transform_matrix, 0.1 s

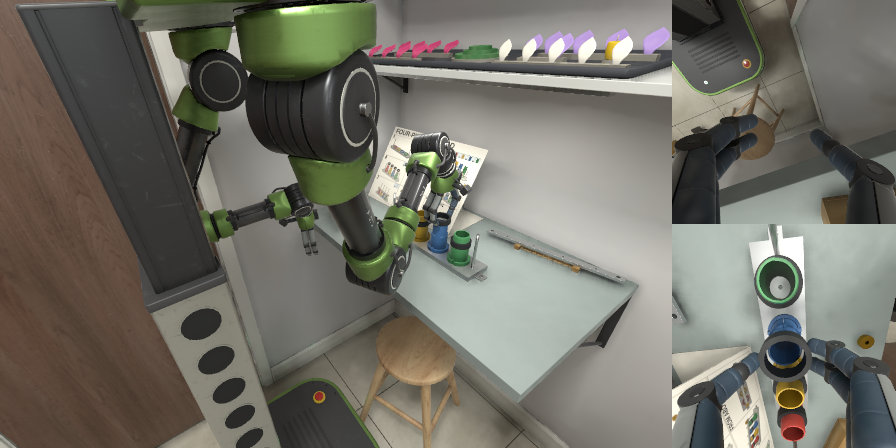R 568 -17 988, 0 0 -100, -100 0 0, 49, tips 0 -33 145, 12 33 147, -12 33 147. L 272 271 859, 10 3 -99, 46 89 7, 56, tips 0 37 145, 12 -36 147, -12 -37 147. Base. Camera -102 -568 1484, 42 74 -52, 84 -53 -8
right matrix: 0.000 -1.000 -0.002 0.568 -1.000 0.000 0.004 -0.017 -0.004 0.002 -1.000 0.988; gripper: 0.049; thumb: 0.000 -0.033 0.145; index: 0.012 0.033 0.147; middle: -0.012 0.033 0.147
left matrix: -0.885 0.455 0.097 0.272 0.460 0.888 0.028 0.271 -0.074 0.070 -0.995 0.859; gripper: 0.056; thumb: 0.000 0.037 0.145; index: 0.012 -0.036 0.147; middle: -0.012 -0.037 0.147
base: 0.000 0.000 0.000

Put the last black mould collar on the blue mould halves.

right matrix: 0.000 -1.000 -0.001 0.568 -1.000 0.000 0.004 -0.017 -0.004 0.001 -1.000 0.981; gripper: 0.034; thumb: 0.000 -0.022 0.143; index: 0.012 0.023 0.145; middle: -0.012 0.023 0.145
left gripper: 0.057; middle: -0.012 -0.036 0.147
